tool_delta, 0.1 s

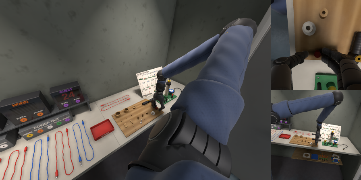R 215 678 706, 0 100 1, -59 -1 81, 41, tips 0 -35 176, 15 29 178, -15 29 178. Base. Head -57 33. Camera 701, 0 55 83, 100 0 0

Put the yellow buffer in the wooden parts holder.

R500501490500500500489t500508499i500496499m500496499 B500500500
